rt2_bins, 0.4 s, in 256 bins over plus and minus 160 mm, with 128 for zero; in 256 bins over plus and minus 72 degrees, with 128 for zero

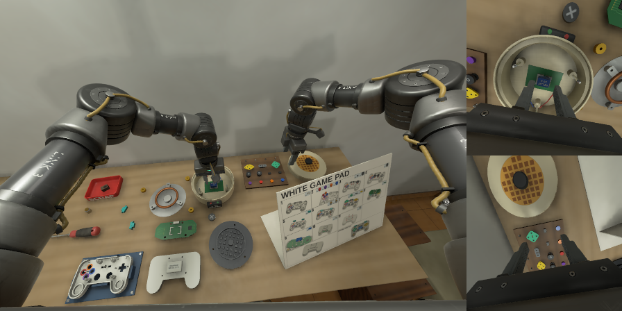R 636 -258 133, 0 0 -100, -99 -11 0, 64. L 567 66 65, 1 0 -100, -13 99 0, 38. Base. Camera 156 -29 699, 65 1 -76, -1 -100 -2

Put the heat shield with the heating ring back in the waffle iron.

0 128 128 128 128 128 128 106 117 171 149 128 128 178 154 128 128 128
